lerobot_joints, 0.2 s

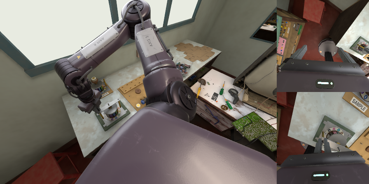R joints -56 136 52 120 -66 14 -27, 415 -194 133, 0 0 -100, 15 -99 0, 8. L joints 147 26 -133 95 -75 48 146, 494 180 335, 0 0 -100, 0 -100 0, 110. Torso joints 726. Base. Head -63 50. Camera 90 -69 612, 28 -57 -77, -89 -45 0
{"right_j1.pos": -56.4, "right_j2.pos": 136.2, "right_j3.pos": 51.7, "right_j4.pos": 120.3, "right_j5.pos": -66.3, "right_j6.pos": 13.5, "right_j7.pos": -27.5, "right_grip.pos": 7, "left_j1.pos": 146.6, "left_j2.pos": 25.5, "left_j3.pos": -132.6, "left_j4.pos": 94.8, "left_j5.pos": -75.1, "left_j6.pos": 47.8, "left_j7.pos": 146.3, "left_grip.pos": 100, "t1.pos": 725.9, "forward.pos": 0.0, "left.pos": 0.0, "turn_left.pos": 0.0, "pan.pos": -63.4, "tilt.pos": 50.4}

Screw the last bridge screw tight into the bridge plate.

{"right_j1.pos": -56.4, "right_j2.pos": 136.2, "right_j3.pos": 51.4, "right_j4.pos": 120.3, "right_j5.pos": -66.0, "right_j6.pos": 13.4, "right_j7.pos": 1.9, "right_grip.pos": 0, "left_j1.pos": 146.6, "left_j2.pos": 25.5, "left_j3.pos": -132.6, "left_j4.pos": 94.9, "left_j5.pos": -75.1, "left_j6.pos": 47.7, "left_j7.pos": 146.4, "left_grip.pos": 100, "t1.pos": 726.5, "forward.pos": 0.0, "left.pos": 0.1, "turn_left.pos": 0.0, "pan.pos": -63.3, "tilt.pos": 50.4}
